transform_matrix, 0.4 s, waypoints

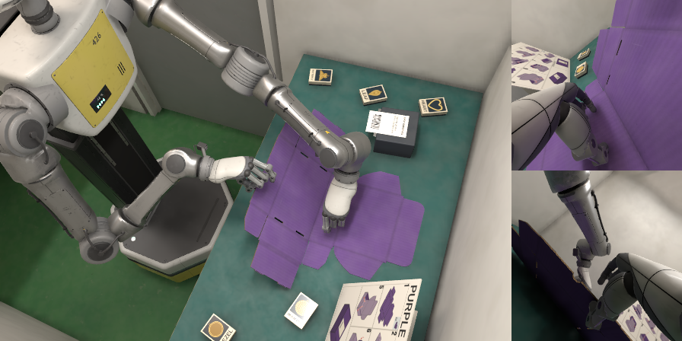R 568 -53 153, 67 1 -74, 70 29 65, 22, tips 16 27 122, 16 82 124, 7 47 81, -11 43 72. L 747 -26 16, 1 -1 -100, -4 100 -1, 43, tips 12 -10 130, 16 -91 132, 7 -47 80, -11 -44 72. Base. Camera 874 -486 1188, -29 39 -87, 91 39 -13
right matrix: -0.226 0.703 0.674 0.568 0.956 0.293 0.014 -0.053 -0.188 0.648 -0.738 0.153; gripper: 0.022; thumb: 0.016 0.027 0.122; index: 0.016 0.082 0.124; middle: 0.007 0.047 0.081; ring: -0.011 0.043 0.072
left matrix: -0.999 -0.044 0.006 0.747 -0.044 0.999 -0.009 -0.026 -0.005 -0.009 -1.000 0.016; gripper: 0.043; thumb: 0.012 -0.010 0.130; index: 0.016 -0.091 0.132; middle: 0.007 -0.047 0.080; ring: -0.011 -0.044 0.072
base: 0.000 0.000 0.000

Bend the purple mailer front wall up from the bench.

right matrix: -0.227 0.709 0.668 0.579 0.957 0.291 0.016 -0.052 -0.183 0.643 -0.744 0.161; gripper: 0.026; thumb: 0.014 0.021 0.122; middle: 0.007 0.046 0.081; ring: -0.011 0.043 0.071
left matrix: -0.999 -0.052 -0.004 0.744 -0.052 0.998 -0.034 -0.025 0.005 -0.033 -0.999 0.003; gripper: 0.044; thumb: 0.012 -0.009 0.131; index: 0.016 -0.090 0.131; middle: 0.007 -0.047 0.081
base: 0.000 0.000 -0.001
